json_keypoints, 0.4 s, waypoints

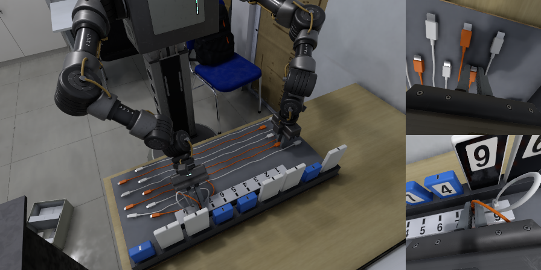R 686 -224 817, 78 -5 -62, -7 -100 0, 8. L 580 194 772, 1 0 -100, 100 -6 1, 15. Base. Camera 1014 -352 1529, -61 29 -74, 47 88 -5
{"right": {"points": [592.0, -218.3, 891.6, 686.5, -210.4, 816.8, 684.6, -238.1, 816.7]}, "left": {"points": [578.7, 194.6, 892.1, 596.9, 193.0, 772.2, 562.2, 195.2, 772.0]}, "base": [0.0, 0.0, 0.000]}

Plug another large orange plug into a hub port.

{"right": {"points": [594.4, -219.3, 894.2, 687.1, -204.7, 816.7, 684.8, -244.4, 816.8]}, "left": {"points": [582.7, 193.5, 890.1, 593.0, 192.5, 770.1, 573.0, 193.8, 770.0]}, "base": [0.1, 0.0, 0.001]}
